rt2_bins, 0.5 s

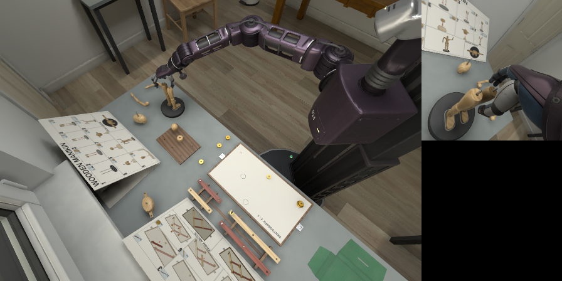R 686 -305 875, 14 2 -99, 99 -3 14, 54, tips 13 6 104, 20 72 105, 5 73 105, -8 33 55, -18 33 50. Base. Camera 480 363 1606, 0 -46 -89, -100 3 -2

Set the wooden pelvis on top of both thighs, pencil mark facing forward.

0 125 128 172 128 128 128 85 128 128 128 128 128 128 128 128 128 128 129 129 128 128 128 128 128 128
